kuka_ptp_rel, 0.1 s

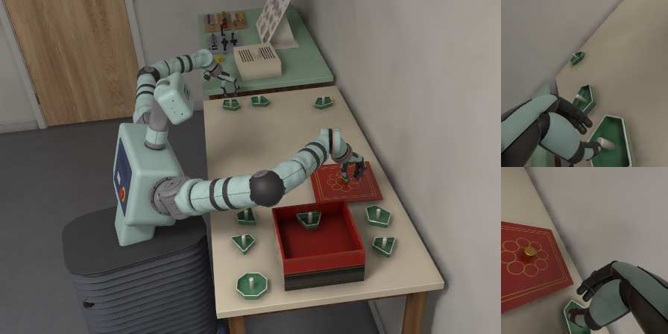R joints 128 78 -102 89 111 -63 49, 671 -275 942, -1 0 -100, 99 15 -1, 22, tips 13 22 105, 17 57 105, 3 56 105. L joints 70 104 -62 67 147 -62 -22, 558 602 866, 0 0 -100, -97 22 0, 22, tips 12 -22 104, 18 -57 105, 4 -56 106. Torso joints 100. Base. Camera -26 -1419 1924, 25 78 -57, 93 -35 -7

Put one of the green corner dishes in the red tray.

R: PTP_REL {A1 -1.56, A2 -1.18, A3 -0.67, A4 -3.53, A5 -0.28, A6 1.60, A7 -0.97}
R: GRIP(21.9)
L: PTP_REL {A1 0.16, A2 0.19, A3 0.11, A4 0.06, A5 0.05, A6 -0.21, A7 0.13}
L: GRIP(21.4)
SET_torso({t1 -1.3})
